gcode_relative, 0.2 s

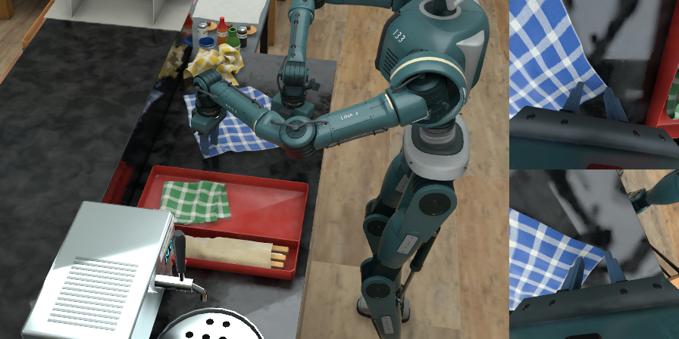R 372 74 22, 1 0 -100, -92 40 -1, 38. L 586 152 25, 1 0 -100, 33 94 0, 38. Base. Camera 245 1690 1359, 10 -73 -67, -99 -15 1

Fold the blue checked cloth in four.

T1 G91 G1 X0.8 Y-0.4 Z-6.8 A0.0 B0.0 C0.2 S38.2
T2 G91 G1 X0.4 Y0.8 Z-6.5 A0.0 B0.0 C0.8 S38.2
